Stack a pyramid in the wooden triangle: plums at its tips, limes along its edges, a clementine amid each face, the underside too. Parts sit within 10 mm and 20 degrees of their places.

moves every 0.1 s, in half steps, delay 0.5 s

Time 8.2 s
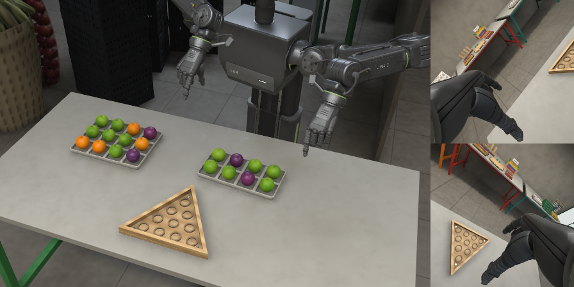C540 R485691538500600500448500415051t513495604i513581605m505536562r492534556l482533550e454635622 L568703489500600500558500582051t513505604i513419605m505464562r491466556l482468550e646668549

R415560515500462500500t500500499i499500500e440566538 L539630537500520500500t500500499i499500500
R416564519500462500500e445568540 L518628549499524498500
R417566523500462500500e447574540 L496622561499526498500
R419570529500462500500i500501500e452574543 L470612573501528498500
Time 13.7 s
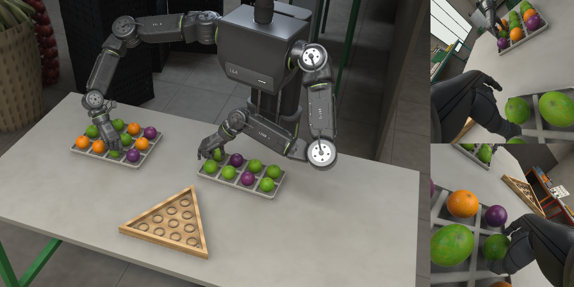C540 R411789587500600500564500423029t513511605i513569605m505536556r492534551l482533546e422704658 L499780566500600500600500508047t513502604i513420605m505464562r491466556l482468550e587743528

R568468386500510500500e493480417
R568474386500510500500e497482409
R568480386498512501500m500501499r500501499l500501499e502486404
R568484387498512501500e508486402
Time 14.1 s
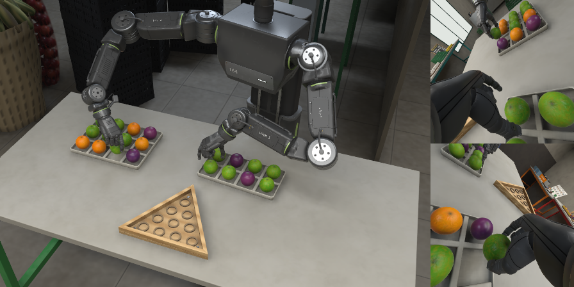C540 R416778578500600500561500421030t513511605i513569605m505537554r492534549l482534544e421699656 L500780566500600500600500508047t513502604i513420605m505464562r491466556l482468550e587743528

R570488385498512501500e516486394
R570492385500510500500e523490388
R569496383498510501500e532492385
R570500385498510501500e539500385
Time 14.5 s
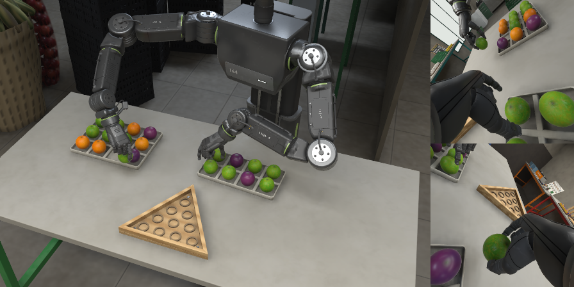C540 R427774559500600501556500417030t513511605i513569605m505538553r492535548l482535543e421696642 L499780566500600500600500508047t513502604i513420605m505464562r491466556l482468550e587743528

R570506385498512501500
R568510387498512501500
R566520388498512501500
R563532393498510501500
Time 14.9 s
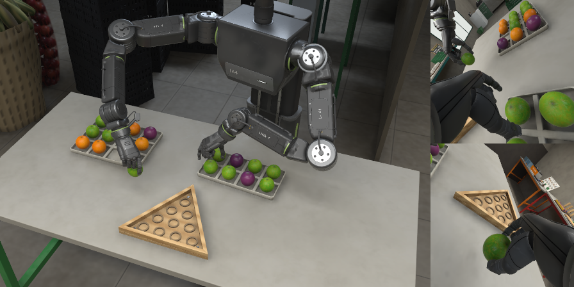C540 R440772537500600500550500414030t513511605i513569605m505538552r492535547l482535542e424694623 L500780566500600500600500508047t513502604i513420605m505464562r491466556l482468550e587743528

R552548417498508501500e567552415
R535560447
R516556475
R506544492498502501500
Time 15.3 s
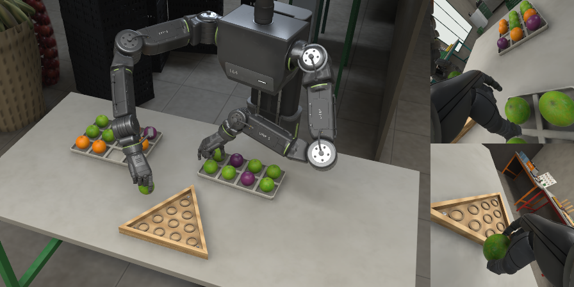C540 R449774520500600500545500411030t513511605i513569605m505538552r492535547l482535542e433696605 L500780566500600500600500508047t513502604i513420605m505464562r491466556l482468550e587744528

R501526502
hold
hold
hold
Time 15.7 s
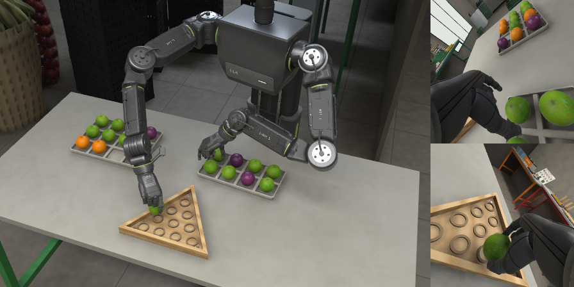C540 R456783508501600500542500409030t513511605i513569605m505538552r492535547l482535542e442704594 L500780566500600500600500508047t513502604i513420605m505464562r491466556l482468550e587743528

hold
hold
hold
R499498504
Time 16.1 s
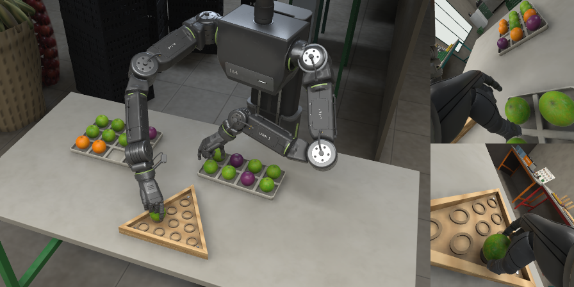C540 R456786508500600500542500409030t513511605i513569605m505538552r492535547l482535542e443707593 L500780566500600500600500508047t513502604i513420605m505464562r491466556l482468550e587743528

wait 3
R501500504t500509499i501490499 L501534502t500495500i500503500
R502502506t500503500i500497500 L502564501t500490500i500509500
Rt500499500i500501500 L502568501t500486500i500513500
R501502504t500499500i500501500 L502546501t500496500i500504500
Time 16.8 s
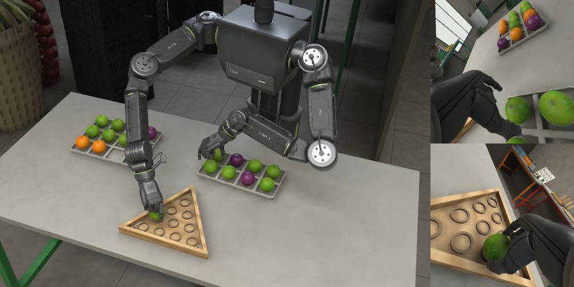C540 R456787508500600500542500409030t513511605i513569605m505538552r492535547l482535542e443707594 L500780566500600500600500508047t513502604i513420605m505464562r491466556l482468550e587743528

Rt500498500i500502500 Lt500494500i500505500m500500499r500500499
R501498502t500498500i500502500 L501508502t500490500i500509500m500500497r500500497l500500498
R501488502t500494500i500505500m500499501r500500501l500499501 Lt501487499i501512499l501500498
R501474504t500490500i500509500m500499505r500498503l501498502 Lm500500497r500500498l501500498
R499452513t500492500i500506500r500499505l500499503 Lt501487499i501513499m500500497r500500498l501499498
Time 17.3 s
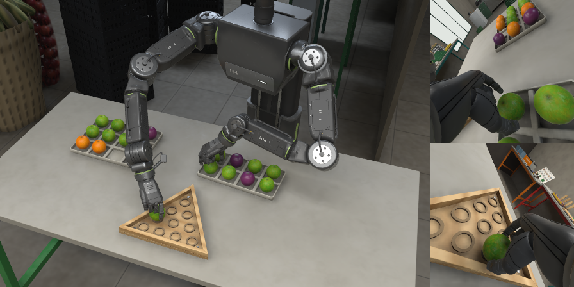C540 R456787508500600500542500409033t513509605i513571605m505538552r492535547l482535542e443707594 L500789566500600500600500508032t513491604i513430605m505464562r491466556l482468550e589746530

R495438526500498500500m500500505l500499503 Lr500500498
R485438558500496500500m500500505r500500502l500499505e456434542 L501498502m500500497r500500498l500500498
R479454589500492500500r500500502 L500490500
R474472613500490500500m500500503 L499468498i501512499m500500498r500500498l500500498
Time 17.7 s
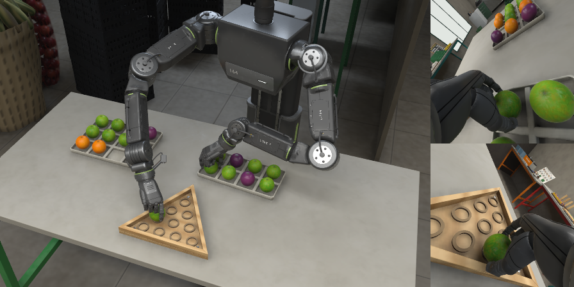C540 R456786508500600500542500409039t513505605i513575606m505538553r492535548l482535543e443707594 L500790566500600500600500508031t513490604i513431605m505464560r491466553l482468548e589747531

R472484624502490499500r500500502 L493446490
R473490626502490499500 L477432461498496501500m500499498r500499498l500499498
R473496626502490499500r500500502 L459432428500492500500e468454461
R472500624502488499500 L443438400500490500500
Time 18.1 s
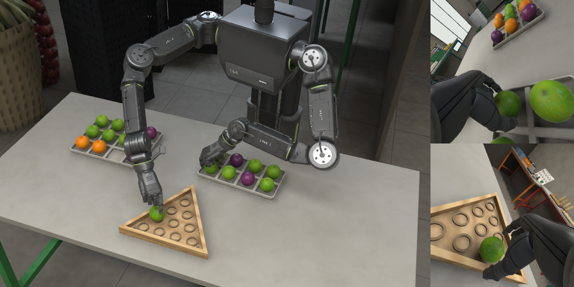C540 R455777514500600499543499410048t513498605i513580606m505537560r492534552l482533548e436696601 L500790566500600501600500508030t513490604i513432605m505464556r491466551l482467546e589746531

R472504624502488499500e464520622 L435448387500488500500r500499499l500499499
R472506624502488499500e470530629 L432458384498488501500
R473508626502490499500 L432466384498488501500
R471508626502490499500 L434472382498488501500
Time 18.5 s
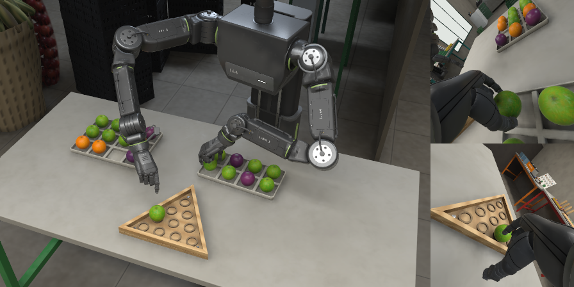C540 R450775534500600499548499412048t513498605i513580606m505537562r492534554l482533549e426691618 L498782562500600500600500509030t513490604i513431606m505463554r492466549l482466544e586742527

R472510624500490500500 L433478380498486501500r500499499
R472512624500488500500 L433486378498486501500
R472514624502488499500 L431492378499486502500
R472514624502490499500 L433500378499486502500
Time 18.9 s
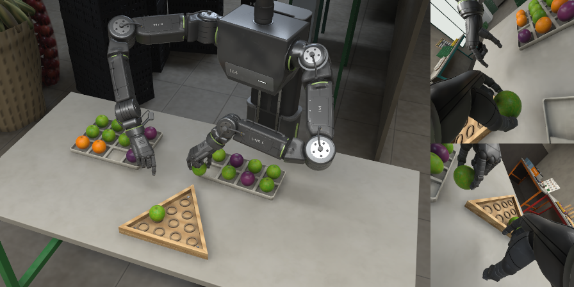C540 R444775557500600500554500416048t513498605i513580606m505537562r492534556l482533549e421694639 L485773541500600500599500517030t513490604i513431606m505463553r492465548l482465543e580734521

R471516620502490499500 L433510380499486502500e424476509
R477516604502492499500 L436528383498488501500e414478518
R481516582502492499500 L441546392498488501500e406484528
R491512550 L459566420e420500535
